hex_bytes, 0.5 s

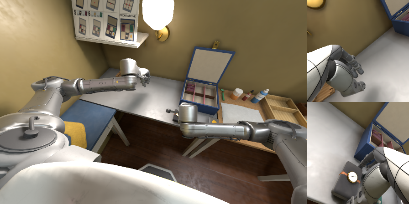R 177 576 349, 0 100 1, 39 -1 92, 55, tips 10 1 134, 17 98 136, 7 47 70, -11 45 63. L -52 471 541, 4 99 9, -39 10 -92, 17, tips 16 -34 134, 26 -67 136, 7 -67 135, -11 -43 71. Base. Camera 604, 0 78 63, 100 0 0

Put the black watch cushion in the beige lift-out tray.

80C80C5EF82871E7DA9AA8007F280080580C8018008077F48008067F48047FF7FF800800800D51800800800800800800800800800800800800800800800
